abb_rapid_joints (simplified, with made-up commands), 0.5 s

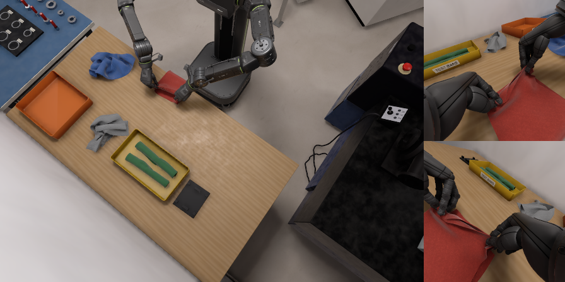R joints 93 28 -106 85 -100 44 -125, 600 -31 874, -17 24 -95, 96 25 -11, 0, tips 18 39 104, 18 48 107, 3 37 103, -11 38 103, -23 40 92. L joints 102 40 -121 96 88 -27 59, 573 90 875, -17 -44 -88, -98 18 10, 0, tips 5 -40 102, 18 -37 104, 4 -52 105, -10 -48 102, -23 -42 92. Torso joints 650. Base. Camera 998 574 2095, -24 -16 -96, -55 84 0
T_ROB_R: MoveAbsJ [93.3,28.0,-105.6,85.0,-100.4,44.4,-124.7], v10, fine, tool0;
T_ROB_R: g_MoveTo 0.0;
T_ROB_R: Set_thumb [17.7,39.0,104.4];
T_ROB_R: Set_index [18.1,48.2,107.1];
T_ROB_R: Set_middle [2.9,37.3,103.2];
T_ROB_R: Set_ring [-10.7,37.7,102.5];
T_ROB_R: Set_little [-23.2,39.5,91.7];
T_ROB_L: MoveAbsJ [102.3,40.2,-120.7,96.2,88.2,-27.2,58.9], v10, fine, tool0;
T_ROB_L: g_MoveTo 0.0;
T_ROB_L: Set_thumb [4.7,-39.9,102.1];
T_ROB_L: Set_index [17.8,-37.0,103.6];
T_ROB_L: Set_middle [4.0,-52.1,104.7];
T_ROB_L: Set_ring [-10.5,-47.9,101.8];
T_ROB_L: Set_little [-23.0,-42.0,91.5];
Set_torso [650.0];
Set_base [0.0,0.0,0.0];

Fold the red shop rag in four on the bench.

T_ROB_R: MoveAbsJ [92.0,24.7,-107.5,81.4,-102.9,45.9,-121.9], v50, fine, tool0;
T_ROB_R: Set_thumb [18.8,74.6,79.8];
T_ROB_R: Set_index [15.6,20.0,93.8];
T_ROB_R: Set_middle [4.5,31.1,99.1];
T_ROB_R: Set_little [-23.3,40.2,91.6];
T_ROB_L: MoveAbsJ [100.9,36.4,-121.4,91.1,89.4,-30.0,56.0], v50, fine, tool0;
T_ROB_L: Set_thumb [17.7,-72.3,80.5];
T_ROB_L: Set_index [15.2,-19.3,93.0];
T_ROB_L: Set_middle [3.5,-42.4,99.9];
T_ROB_L: Set_ring [-10.3,-43.5,100.1];
T_ROB_L: Set_little [-23.1,-42.5,91.6];
Set_base [0.1,0.1,0.0];
